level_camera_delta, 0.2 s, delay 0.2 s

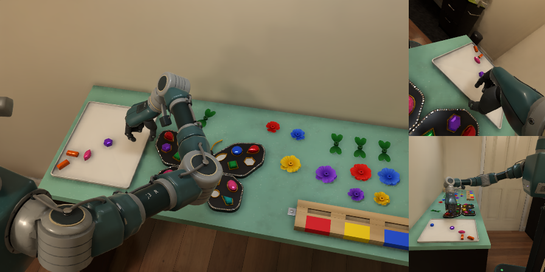R -231 1132 969, -3 100 1, -100 -3 -1, 23, tips 14 20 125, 16 71 126, 6 44 74, -10 40 66, -21 39 60. Base. Camera 1967, -3 76 65, 100 4 0

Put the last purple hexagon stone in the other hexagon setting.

R414502518499507500498t501501500i500499500m500500500r500500500l499500499 B500500500
